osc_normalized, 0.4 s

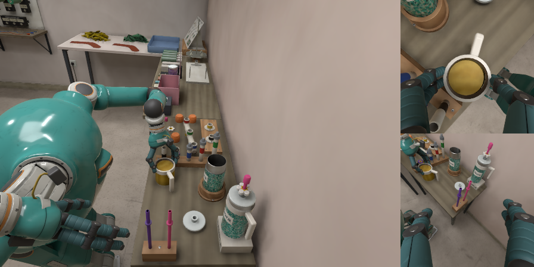R 203 -361 305, 70 26 -67, 53 -81 25, 126, tips 0 -75 146, 12 74 147, -12 74 147. L 379 12 82, 13 -28 -95, -89 -45 1, 76, tips 0 48 145, 12 -46 147, -12 -46 146. Base. Camera 293 -660 718, 26 78 -57, 96 -25 9

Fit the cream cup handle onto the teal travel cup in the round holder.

[0.000, 0.000, 0.000, 0.000, 0.000, 0.000, -1.00, 0.000, 0.000, 0.000, 0.000, 0.000, 0.000, 0.000, 0.000, 0.000, 0.078, -0.046, 0.385, -0.001, 0.001, -0.100, 0.02, 0.000, -0.008, -0.003, 0.000, 0.006, -0.003, 0.000, 0.009, -0.003, 0.000, 0.000, 0.000]
